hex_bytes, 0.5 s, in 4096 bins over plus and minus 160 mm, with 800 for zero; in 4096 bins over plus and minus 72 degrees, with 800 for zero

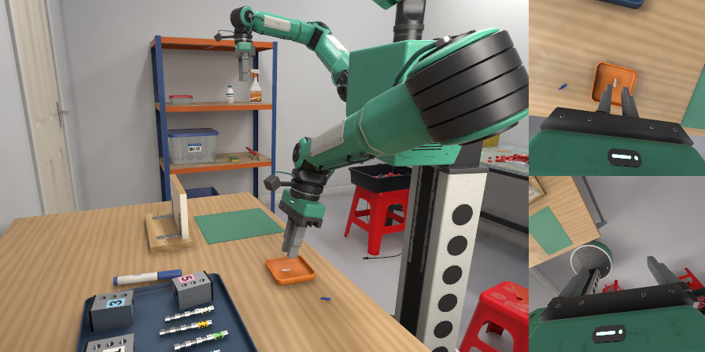R -79 -12 1352, 0 100 0, -17 0 99, 110. L 58 351 682, -23 97 -9, -37 0 93, 18. Base. Camera 406, 0 26 96, 100 -1 0

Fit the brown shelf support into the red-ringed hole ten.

8017FF8008008008000009D3BE660480588F7FCC90800800800
